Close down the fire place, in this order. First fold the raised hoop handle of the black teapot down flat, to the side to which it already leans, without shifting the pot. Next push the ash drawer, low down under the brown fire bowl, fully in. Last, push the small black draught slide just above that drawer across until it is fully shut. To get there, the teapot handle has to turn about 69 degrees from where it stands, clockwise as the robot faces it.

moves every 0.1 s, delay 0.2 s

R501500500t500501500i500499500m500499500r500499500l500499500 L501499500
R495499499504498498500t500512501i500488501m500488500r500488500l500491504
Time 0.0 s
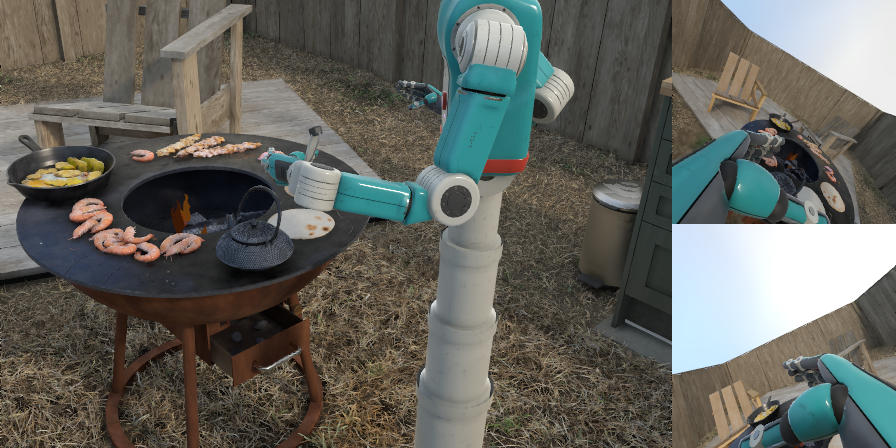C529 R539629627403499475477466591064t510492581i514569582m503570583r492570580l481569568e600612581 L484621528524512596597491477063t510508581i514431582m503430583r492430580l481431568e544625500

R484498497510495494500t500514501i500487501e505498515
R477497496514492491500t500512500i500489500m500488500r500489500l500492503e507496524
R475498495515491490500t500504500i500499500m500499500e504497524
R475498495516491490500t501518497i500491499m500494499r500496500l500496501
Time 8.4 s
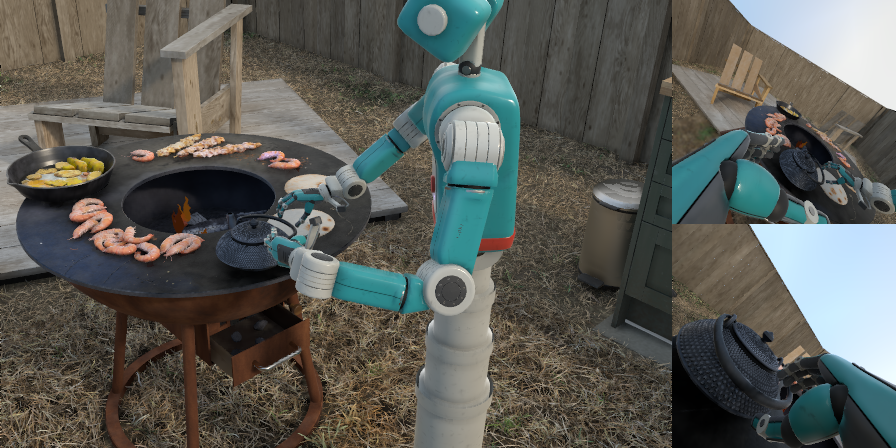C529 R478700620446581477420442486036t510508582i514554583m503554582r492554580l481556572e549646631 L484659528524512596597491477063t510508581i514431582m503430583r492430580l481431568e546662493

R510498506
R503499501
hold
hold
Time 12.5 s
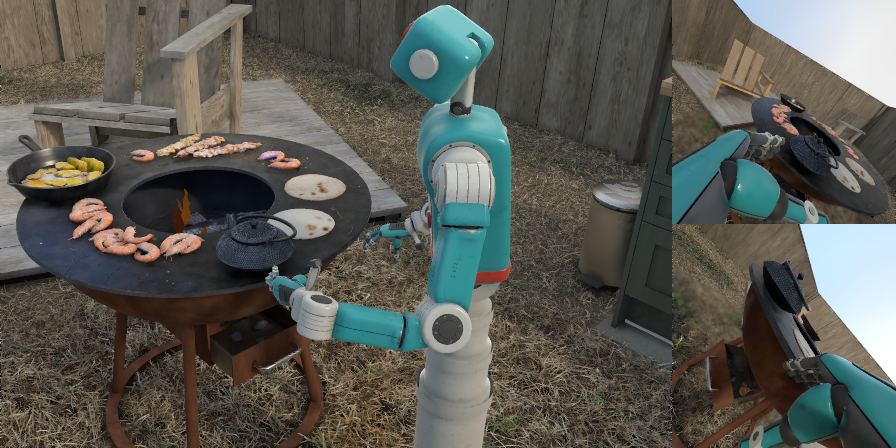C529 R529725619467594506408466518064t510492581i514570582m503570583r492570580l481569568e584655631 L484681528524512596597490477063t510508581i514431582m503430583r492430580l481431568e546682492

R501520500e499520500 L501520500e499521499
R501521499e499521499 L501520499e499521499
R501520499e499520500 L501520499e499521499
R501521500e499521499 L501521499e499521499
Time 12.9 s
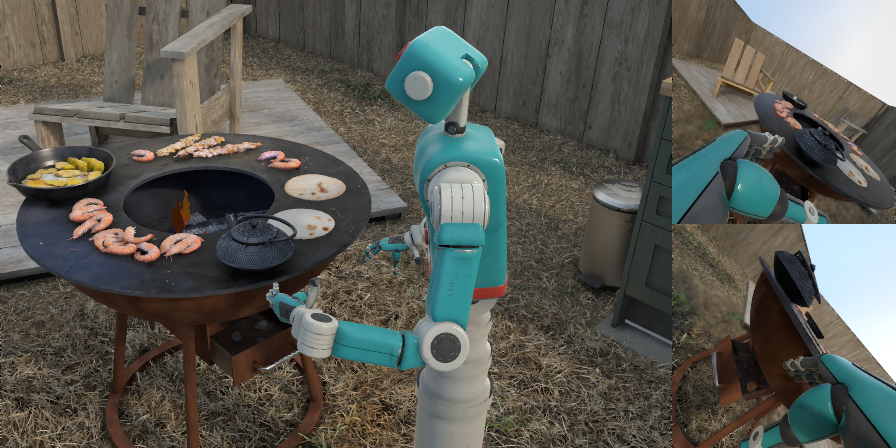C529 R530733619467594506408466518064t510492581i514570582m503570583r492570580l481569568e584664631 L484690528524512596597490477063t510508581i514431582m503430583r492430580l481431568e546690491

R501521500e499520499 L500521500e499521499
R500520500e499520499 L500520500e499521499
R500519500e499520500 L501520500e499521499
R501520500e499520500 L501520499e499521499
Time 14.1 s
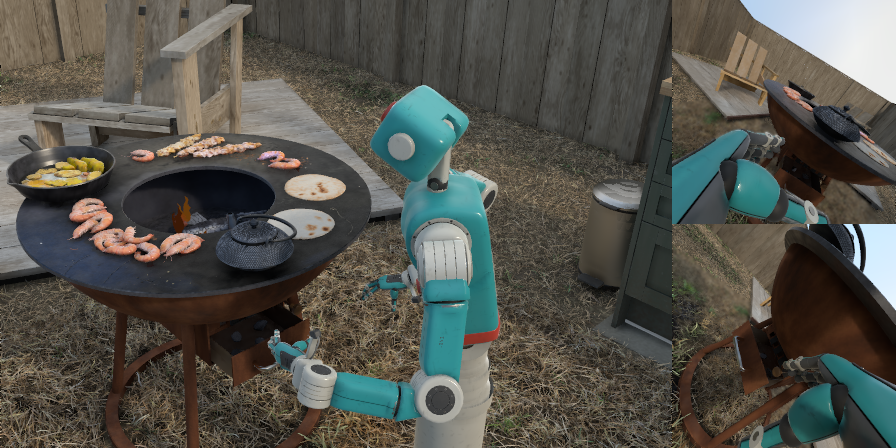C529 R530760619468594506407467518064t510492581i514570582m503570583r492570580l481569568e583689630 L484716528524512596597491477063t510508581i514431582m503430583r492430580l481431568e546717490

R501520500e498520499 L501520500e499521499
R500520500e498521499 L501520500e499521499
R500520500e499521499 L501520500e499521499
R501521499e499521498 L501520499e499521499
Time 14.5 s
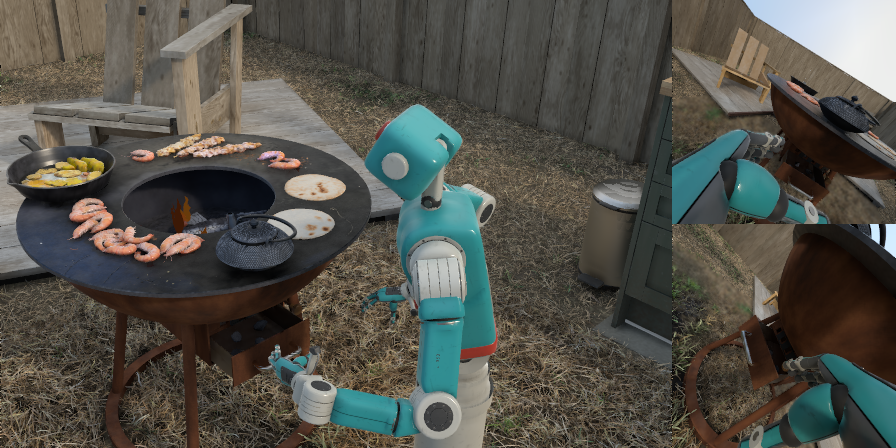C529 R530769619468594506407467518064t510492581i514570582m503570583r492570580l481569568e582698629 L484725528524512596597490477063t510508581i514431582m503430583r492430580l481431568e546726489

R501521499e499521498 L500521499e499521499
R501522500e499522498 L500522499e499521499
R501521500e499521498 L501521500e499521499
R501520500e499520498 L501519500e499521498
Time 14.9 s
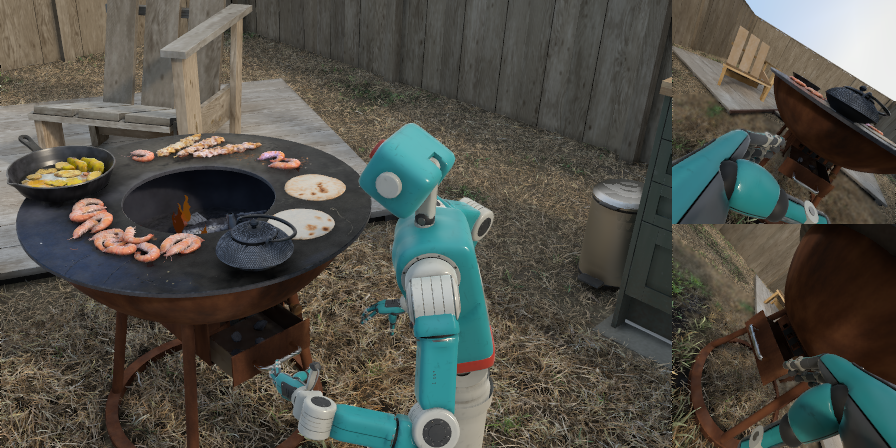C529 R530778619468594506407467518064t510492581i514570582m503570583r492570580l481569568e582707628 L484734528524512596597490478063t510508581i514431582m503430583r492430580l481431568e546735489

R500520500e499521498 L501520500e499521498
R500521500500500501500e499522498 L501521500e499521499
R500520500e499521497 L501520500500500501500e499521499
R501517500e500518498 L501517500e498520497
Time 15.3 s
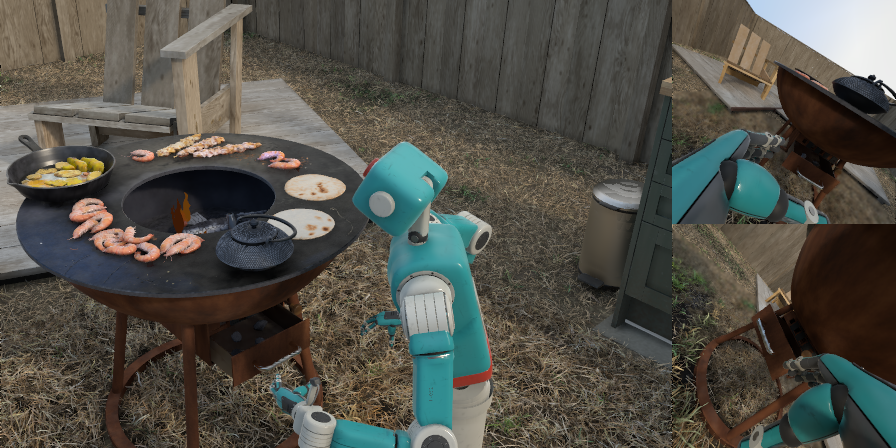C529 R530787619467594506407467518064t510492581i514570582m503570583r492570580l481569568e582715627 L484743528524512596597490478063t510508581i514431582m503430583r492430580l481431568e546743488

R501514500e501515498 L501513499e498518496
R500510500e502512497 L501509499e498513497
R500506500e502508496 L501506500e498507499
Re502505496 Le499502500
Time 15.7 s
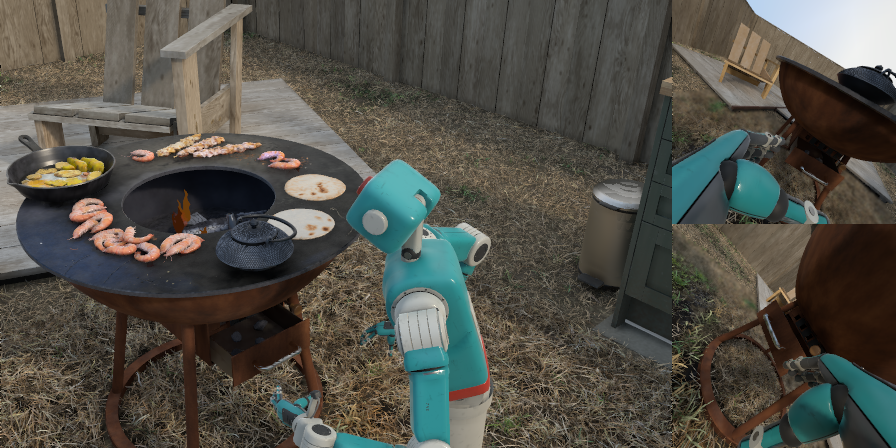C529 R529793620467594506408466518064t510492581i514570582m503570583r492570580l481569568e582721626 L485749528524513596597490478063t510508581i514431582m503430583r492430580l481431568e546751487

hold
hold
hold
R479503498501507501500
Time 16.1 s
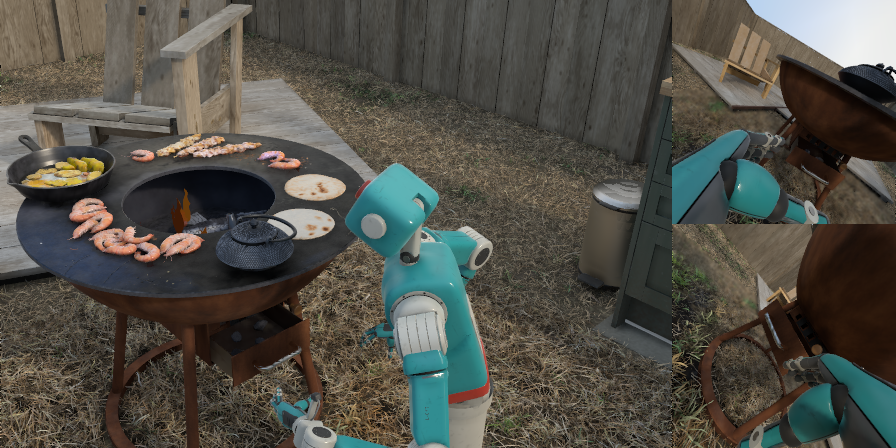C529 R529793619467594506408466518064t510492581i514570582m503570583r492570580l481569568e583722626 L485750528524513596597490478063t510508581i514431582m503430583r492430580l481431568e546751487

R457505496501513501500e496535481
R446504493500515501500e482541487
R446504493500514500500
R447505494500515500500
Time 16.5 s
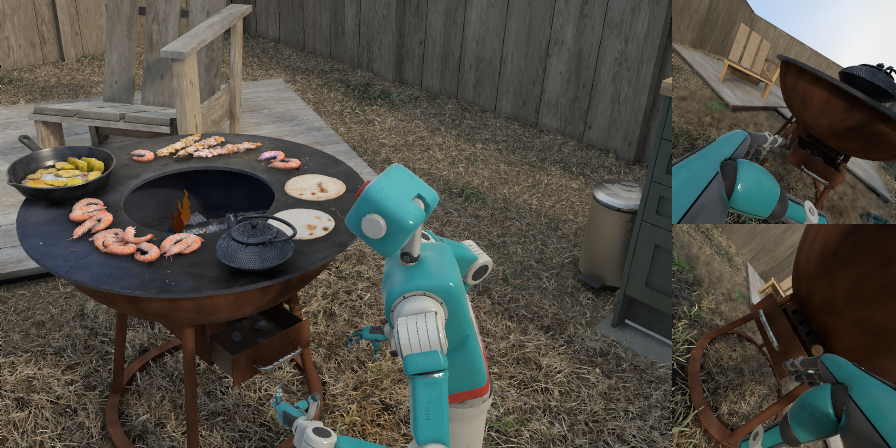C529 R515795618467594512412465531064t510492581i514570582m503570583r492570580l481569568e580733620 L485750528524513596597490478063t510508581i514431582m503430583r492430580l481431568e546751487

R448505495500515500500
R447505494500515501500
R447504495500515501500
R450503497500514501500
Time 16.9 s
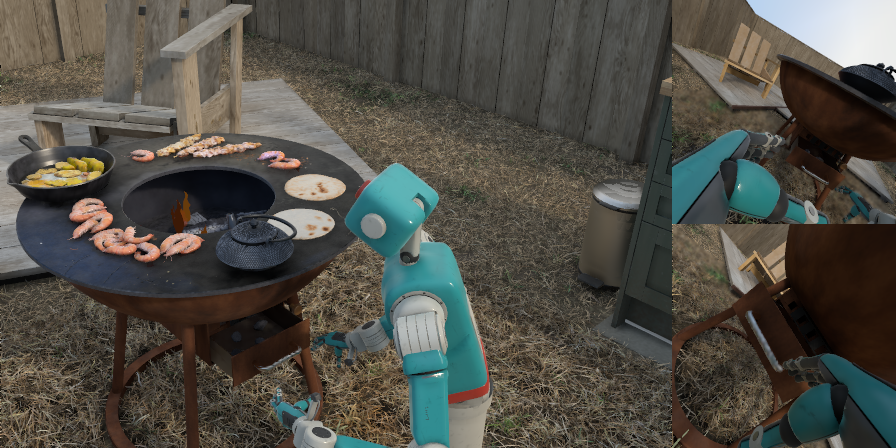C529 R493797616470593519421464549064t510492581i514570582m503570583r492570580l481569568e564749615 L485750528524513596597490478063t510508581i514431582m503430583r492430580l481431568e546751487

R455502501500511500500
R464501509500507500500
R472499517
R477499523
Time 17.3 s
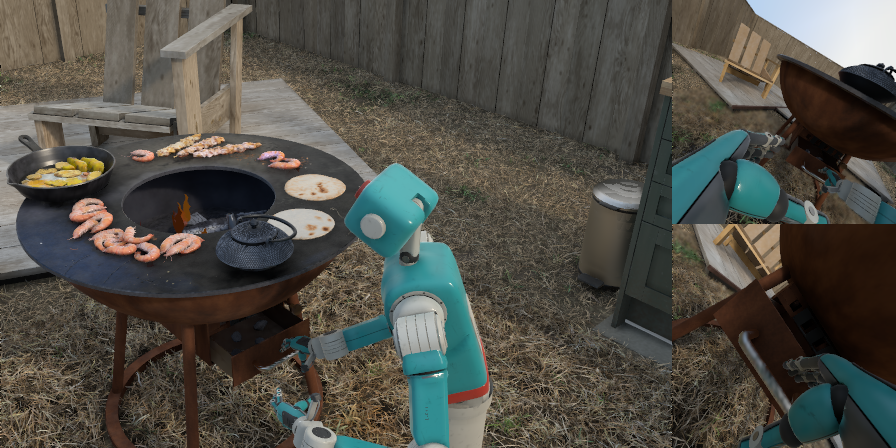C529 R474799616474594524429465561064t510492581i514570582m503570583r492570580l481569568e546756608 L485750528524512596597490478063t510508581i514431582m503430583r492430580l481431568e547751487

R478499526
R476499529m500506499r500504499
R475500530i500504499m500508499r500506498
R476500529499500499500m500509499r500507498
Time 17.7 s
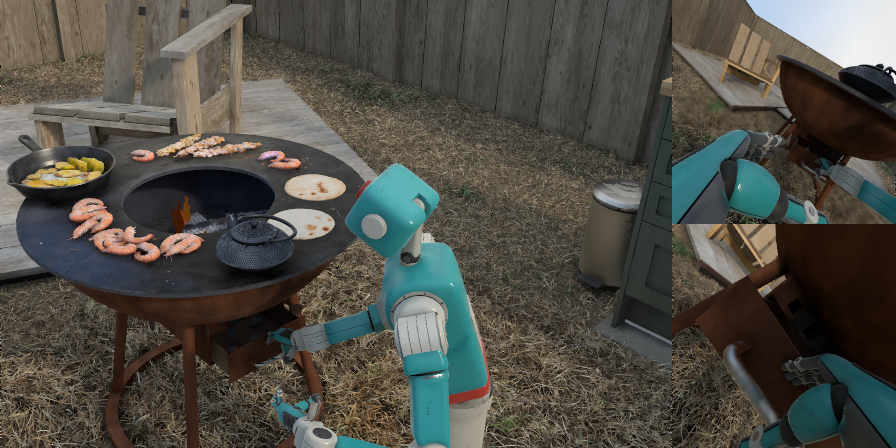C529 R464798625473593524430464562063t510492581i514567583m503564583r492565581l481569568e537754611 L485750528523512596597490478063t510508581i514431582m503430583r492430580l481431568e547751487

R477499528i500505498m500510498r500508498
R481499524i500505498m500511498r500508498
R486499519i500505498m500512498r500509497
R491499512i500505498m500512497
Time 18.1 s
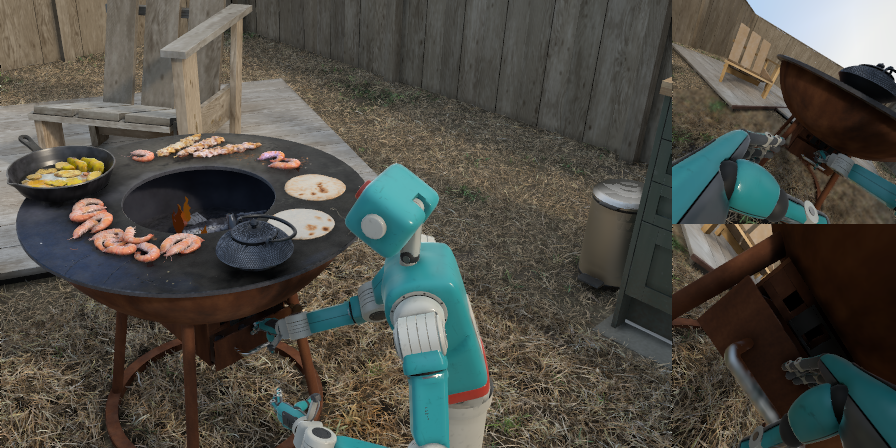C529 R455798636474594523430465562064t510492581i514567583m503565584r492567581l481569568e526750612 L484750528524512596597490478063t510508581i514431582m503430583r492430580l481431568e546751487

R496498507i500506498m499513497r499510497
R498499504m499514496
Ri500508497m499516496r499512496
Rm499517496r499514496
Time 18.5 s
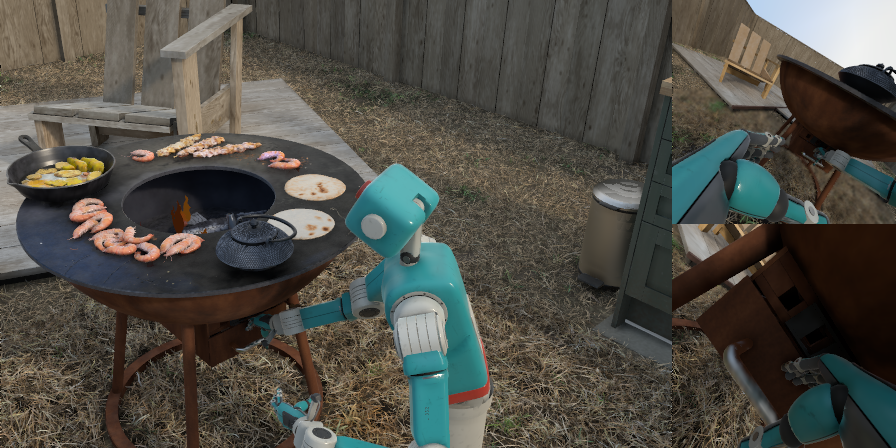C529 R453798638474594523430465562063t510492581i514566583m503564584r492565581l481569568e523749612 L485750528524512596597490478063t510508581i514431582m503430583r492430580l481431568e546751487

Ri501509497m500518495r500514495
Ri501510496m500519494r500515495
R507498498m500520494r500516494
R521497486499500500500i501510496m500520493r499516494
R537493479m499516494r499513495 L501499500
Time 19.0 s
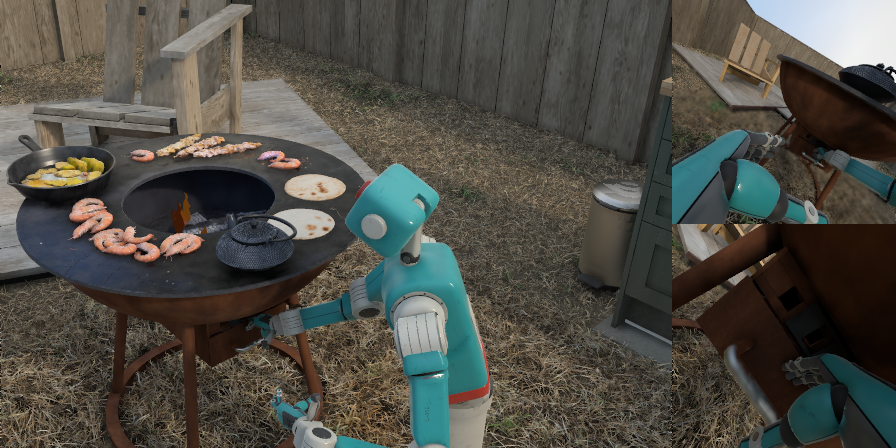C529 R454798637474594524430465562064t510492581i514571582m503570583r492570580l481569568e524749612 L484750528524512596597490478063t510508581i514431582m503430583r492430580l481431568e546751487

R550489478500501500500i500497501m500498500r500498501
R553486485i500494502m500489504r500490504
R552486494500502500500i500495502m500487504e549496508
R548488506i500498501m500492503r500494502e544490510
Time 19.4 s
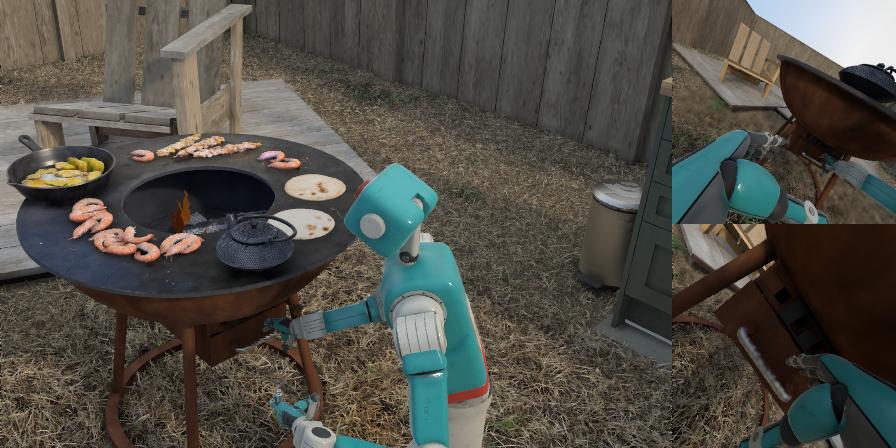C529 R472794630474594524431465563064t510492581i514572581m503578580r491577578l481569568e545752616 L485750528524512596597490478063t510508581i514431582m503430583r492430580l481431568e547751487

R545490519m500496501
R539492527
R534494530
R521495529
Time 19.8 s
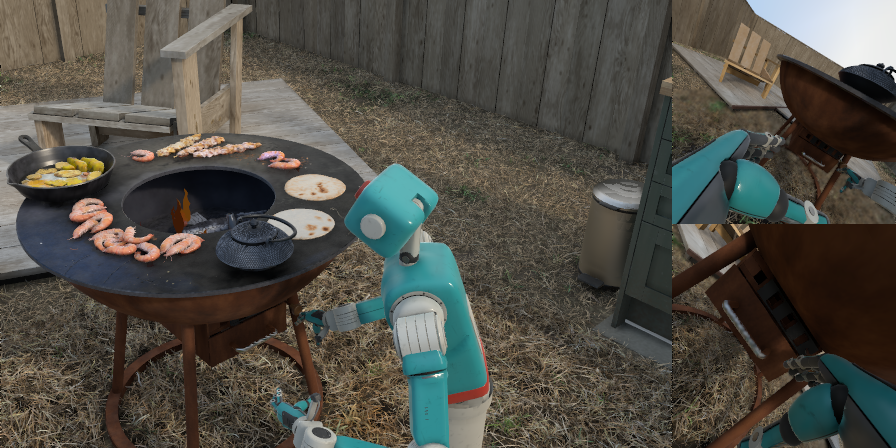C529 R490790636474594524432465564064t510492581i514570582m503570582r491571580l481569568e562745622 L485750528524513596597490478063t510508581i514431582m503430583r492430580l481431568e546751487

R504496527
R490498525
R483499521
R481499511
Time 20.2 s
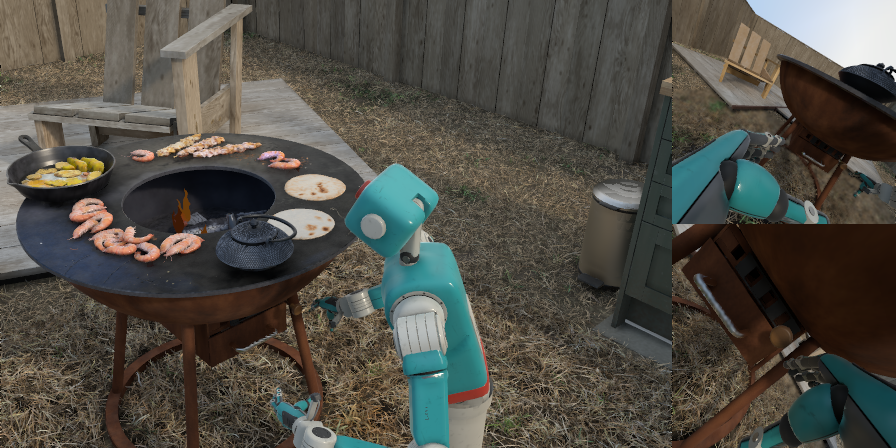C529 R493789648475594524432465564064t510492581i514570582m503570582r491571580l481569568e563740628 L484750528524513596597490478063t510508581i514431582m503430583r492430580l481431568e546751487

R483499498
R485499490
R485499487
R485499486
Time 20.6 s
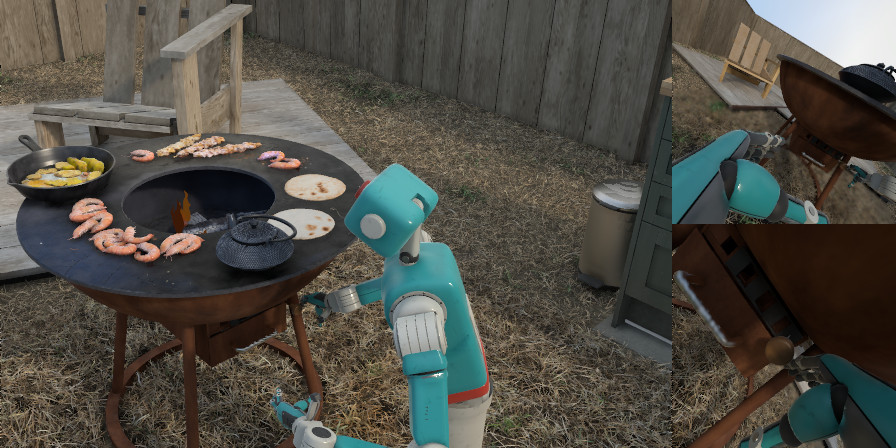C529 R486789649475594524432465564064t510492581i513570582m503570582r491571580l481569568e557741629 L484750528524513596597490478063t510508581i514431582m503430583r492430580l481431568e546751487

R485499485i501499500
R488499488
R493499493
hold
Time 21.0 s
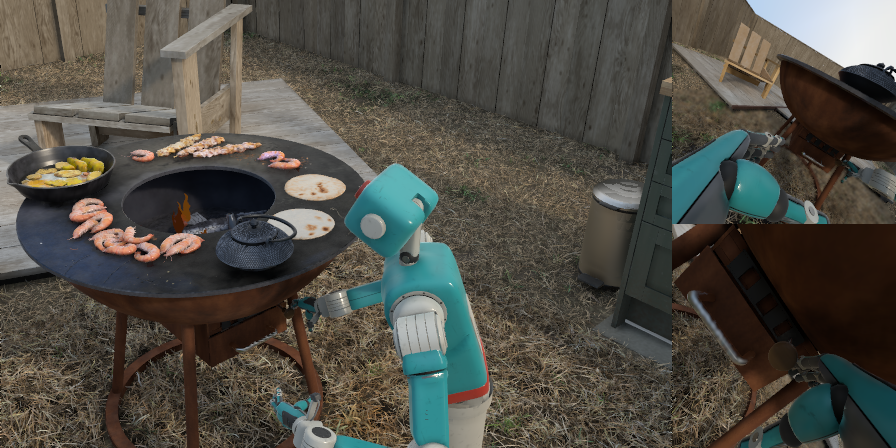C529 R480789644475594524432465564064t510492581i513569582m503570582r491571580l481569568e552744626 L484750528524513596597490478063t510508581i514431582m503430583r492430580l481431568e546751487

R500500498i503499501
Ri503498501
hold
Ri503495502
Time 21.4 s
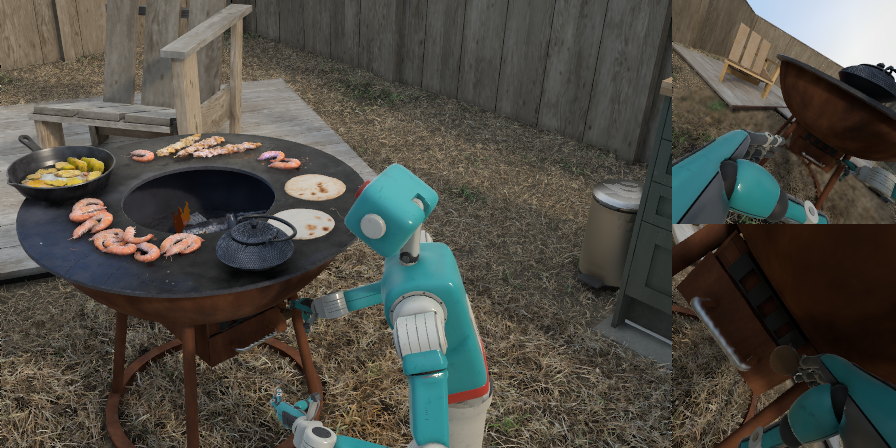C529 R479789643474594524432465565064t510492581i512571581m503570582r491571580l481569568e552745626 L484750528524513596597490478063t510508581i514431582m503430583r492430580l481431568e546751487

R503500499i504495501
R511500504i504494502e508498500
R520500507i504493502e516495502
R526500498i501493502
R526501485i499501500
R525502473i498504499
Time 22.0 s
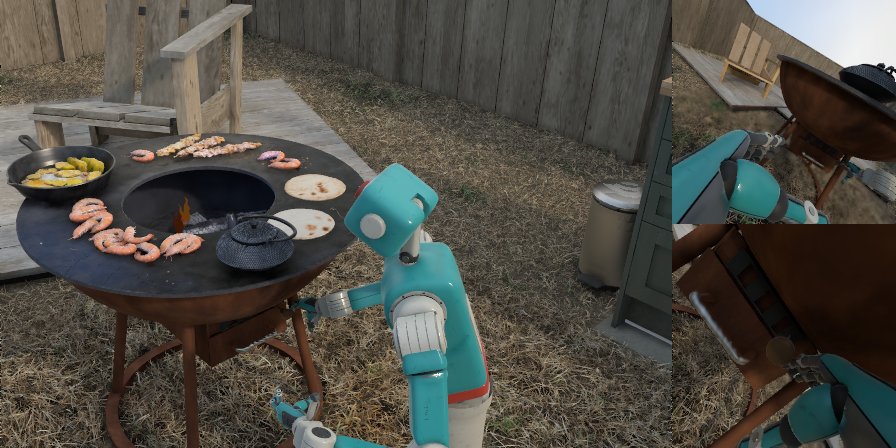C529 R484789645475594524432465564064t510492581i516565583m503570582r491571580l481569568e557743626 L484750528523513596597490478063t510508581i514431582m503430583r492430580l481431568e546751487

R524501466i498505499
R521500462
R518500462
R511499475
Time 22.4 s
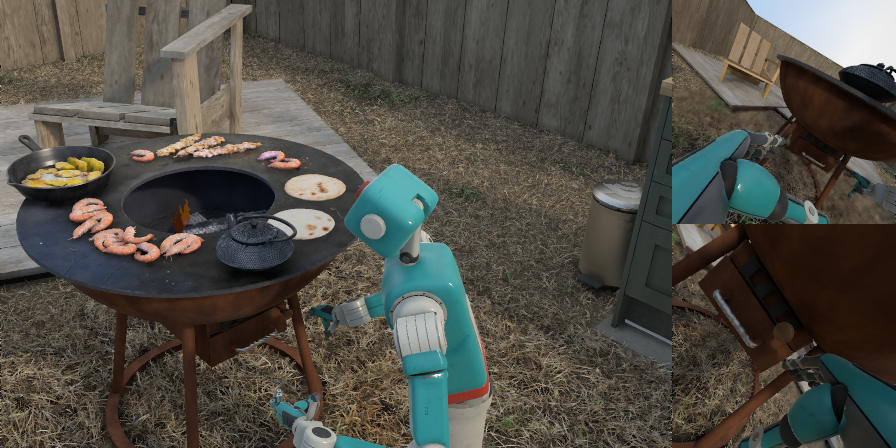C529 R494790633475594524432465564064t510492581i514569582m503570582r491571580l481569568e567744621 L484750528524513596597490478063t510508581i514431582m503430583r492430580l481431568e546751487

hold
R501500499
hold
hold
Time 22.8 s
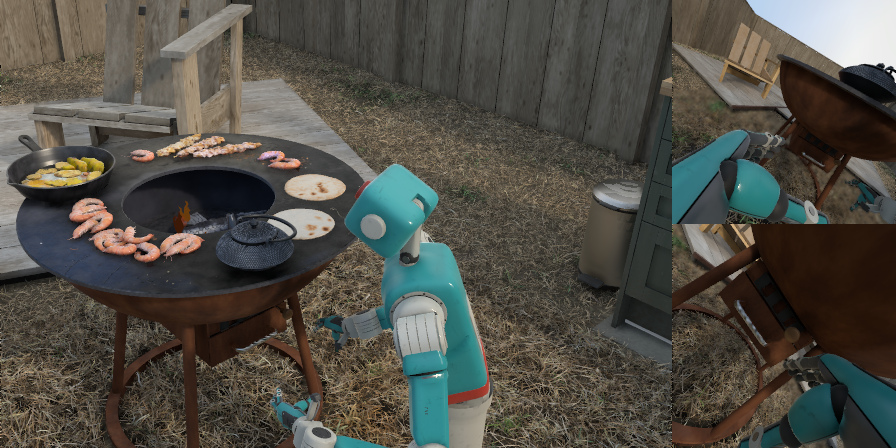C529 R498789625475594524432465564064t510492581i514569582m503570582r491571580l481569568e569745618 L484750528524513596597490478063t510508581i514431582m503430583r492430580l481431568e546751487

hold
hold
hold
hold
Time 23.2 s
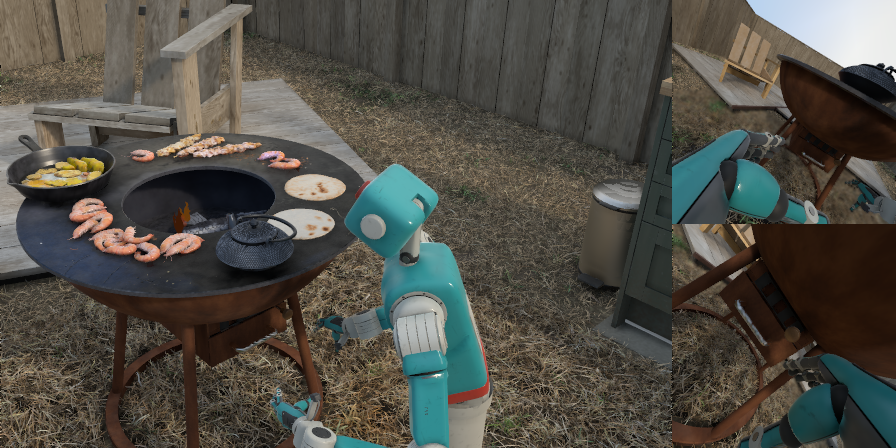C529 R498790625475594524432465564064t510492581i514569582m503570582r491571580l481569568e569745618 L484750528524513596597490478063t510508581i514431582m503430583r492430580l481431568e546751487

hold
hold
hold
hold
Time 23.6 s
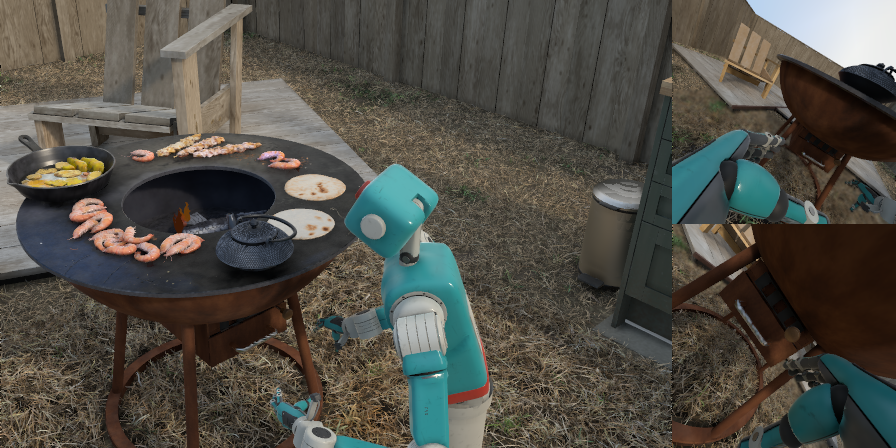C529 R498790625475594524432465564064t510492581i514569582m503570582r491571580l481569568e569745618 L484750528524513596597490478063t510508581i514431582m503430583r492430580l481431568e546751487

done
